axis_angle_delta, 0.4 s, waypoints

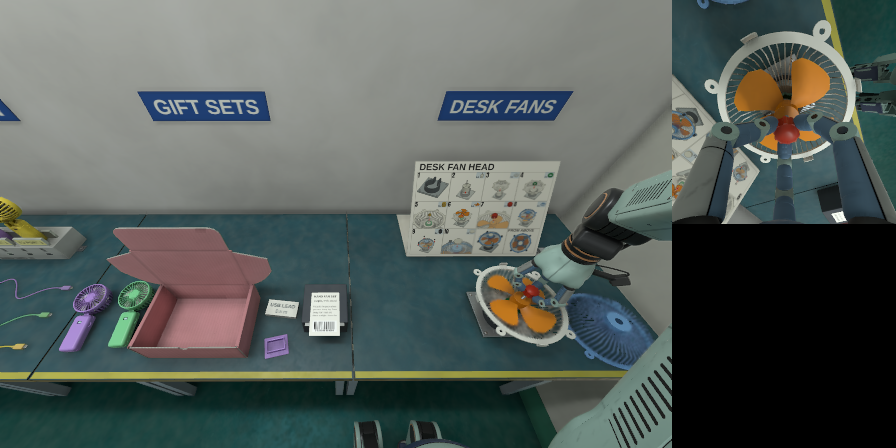R 332 -259 169, 0 -1 -100, -55 83 0, 22, tips 0 -16 145, 18 11 146, -17 11 145. Base. Camera 53 210 708, 67 0 -74, 0 -100 0

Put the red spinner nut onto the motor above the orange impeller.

position: -0.1 0.1 -1.1; rotation: -0.03 0.05 -1.00 0.6; gripper: 2.1; thumb: 0.0 2.6 -1.5; index: -3.8 -1.9 -3.2; middle: 3.8 -2.0 -3.0
base: 0.0 0.0 0.0
